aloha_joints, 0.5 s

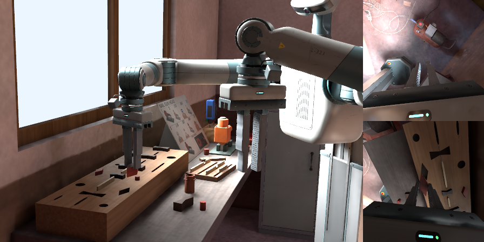R joints 89 18 -90 83 -90 90 -146, 660 -46 166, -1 0 -100, 52 -85 0, 28. L joints 95 71 -77 108 97 -105 -46, 521 462 287, 0 0 -100, 100 10 0, 21. Torso joints 697. Base. Camera 930 1270 528, -30 -94 -17, -95 30 2
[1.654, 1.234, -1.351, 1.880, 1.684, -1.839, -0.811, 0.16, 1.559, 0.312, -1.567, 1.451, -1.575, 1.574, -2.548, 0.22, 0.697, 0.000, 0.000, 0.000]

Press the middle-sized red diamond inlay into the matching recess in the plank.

[1.654, 1.234, -1.351, 1.881, 1.686, -1.840, -0.810, 0.16, 1.508, 0.237, -1.593, 1.304, -1.626, 1.513, -2.651, 0.00, 0.697, 0.000, 0.000, 0.001]
